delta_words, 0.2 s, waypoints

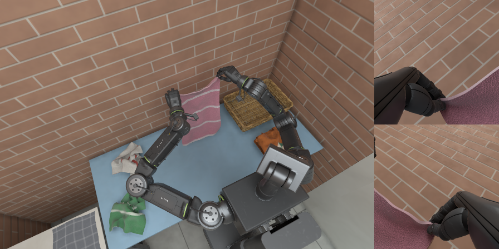R 98 783 759, -63 58 52, -44 -82 37, 0, tips 13 33 105, 17 41 105, 5 42 107, -10 38 102, -23 40 92. L -117 784 660, -18 58 80, 12 82 -56, 0, tips 12 -32 105, 19 -41 105, 6 -42 108, -10 -38 102, -23 -40 92. Base. Camera 1328, -6 85 52, 100 7 0

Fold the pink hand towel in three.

R left 18 down 7 away 41 tipaway 0t503529486i499485493m499488493r500500500 L left 20 down 6 away 40 tipaway 0t504470485i497516492m498512494l499499500 B500500500
